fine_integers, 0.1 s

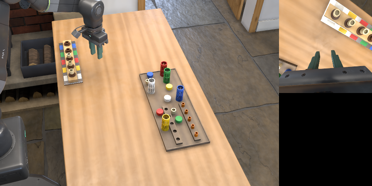R 519 283 99, 0 0 -100, -51 86 1, 33. Base. Camera 359 -895 1040, 20 68 -71, 96 -28 0
51883,28275,9915,8315,-30270,-88,3288,0,0,0

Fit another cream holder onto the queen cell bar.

56195,24799,9311,9118,-30085,92,3288,-6,-9,-4
